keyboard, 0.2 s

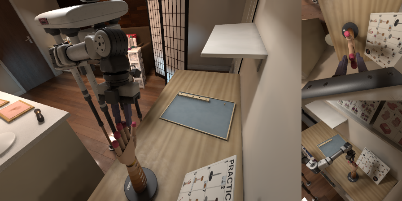R -126 296 304, -8 97 -25, 95 0 -30, 27. Base. Camera 680, -8 60 80, 99 14 0

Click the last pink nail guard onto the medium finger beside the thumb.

> d2 r13 w3
